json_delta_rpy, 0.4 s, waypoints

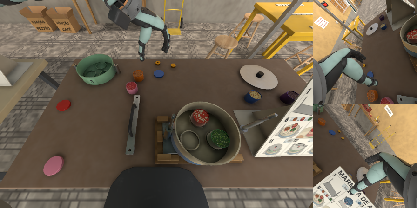R 400 -410 337, -1 0 -100, 99 17 -1, 81, tips 13 -10 103, 18 89 104, 3 90 105. L 509 6 244, 0 0 -100, -54 84 0, 68, tips 13 1 105, 18 -79 105, 4 -79 105. Base. Head 0 43. Camera 221 -1 435, 50 0 -86, 0 -100 0

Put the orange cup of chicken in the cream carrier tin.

{"right": {"position": {"x": -0.6, "y": -0.6, "z": 0.1}, "thumb": {"thumb_x": -0.1, "thumb_y": 0.2, "thumb_z": 0.0}, "index": {"index_x": 0.1, "index_y": -0.2, "index_z": 0.1}, "middle": {"middle_x": 0.0, "middle_y": -0.1, "middle_z": 0.1}}, "left": {"position": {"x": 91.1, "y": 62.8, "z": -99.7}, "rotation": {"roll": -0.2, "pitch": 0.0, "yaw": -8.3}, "grip": 0.85, "thumb": {"thumb_x": 0.1, "thumb_y": 0.4, "thumb_z": -0.1}, "index": {"index_x": -0.1, "index_y": 0.1, "index_z": 0.0}, "middle": {"middle_x": 0.1, "middle_y": 0.3, "middle_z": -0.1}}}
